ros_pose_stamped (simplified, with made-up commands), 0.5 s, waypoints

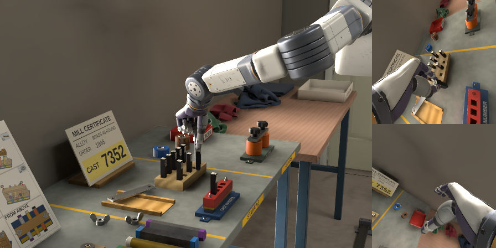R 625 8 1422, 0 0 -100, 100 0 0, 96, tips 15 -12 123, 21 106 124, 4 106 125, -13 107 122, -28 104 102. L 454 347 1000, 1 0 -100, -63 77 0, 2, tips 15 -34 124, 18 -57 126, 7 -45 63, -10 -43 56, -22 -42 50. Camera -110 1696 1460, 39 -88 -27, -91 -40 0
right_pose: {position: {x: 0.6249, y: 0.0081, z: 1.4217}, orientation: {x: -0.707, y: -0.707, z: 0.000, w: 0.000}}
right_gripper: {position: 0.0960}
right_thumb: {thumb_x: 0.0149, thumb_y: -0.0120, thumb_z: 0.1231}
right_index: {index_x: 0.0211, index_y: 0.1056, index_z: 0.1242}
right_middle: {middle_x: 0.0039, middle_y: 0.1063, middle_z: 0.1253}
right_ring: {ring_x: -0.0126, ring_y: 0.1067, ring_z: 0.1216}
right_little: {little_x: -0.0281, little_y: 0.1044, little_z: 0.1022}
left_pose: {position: {x: 0.4538, y: 0.3471, z: 1.0003}, orientation: {x: -0.336, y: 0.942, z: 0.000, w: 0.004}}
left_gripper: {position: 0.0022}
left_thumb: {thumb_x: 0.0155, thumb_y: -0.0337, thumb_z: 0.1243}
left_index: {index_x: 0.0175, index_y: -0.0571, index_z: 0.1259}
left_middle: {middle_x: 0.0066, middle_y: -0.0447, middle_z: 0.0631}
left_ring: {ring_x: -0.0100, ring_y: -0.0433, ring_z: 0.0557}
left_little: {little_x: -0.0219, little_y: -0.0418, little_z: 0.0505}

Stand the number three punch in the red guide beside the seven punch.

right_pose: {position: {x: 0.6250, y: 0.0082, z: 1.4217}, orientation: {x: -0.707, y: -0.707, z: 0.000, w: 0.000}}
left_pose: {position: {x: 0.3972, y: 0.3941, z: 1.0101}, orientation: {x: -0.597, y: 0.802, z: -0.004, w: 0.006}}
left_gripper: {position: 0.0008}
left_thumb: {thumb_x: 0.0180, thumb_y: -0.0487, thumb_z: 0.1193}
left_index: {index_x: 0.0189, index_y: -0.0427, index_z: 0.1203}
left_middle: {middle_x: 0.0066, middle_y: -0.0448, middle_z: 0.0630}
left_ring: {ring_x: -0.0101, ring_y: -0.0436, ring_z: 0.0555}
left_little: {little_x: -0.0215, little_y: -0.0419, little_z: 0.0505}
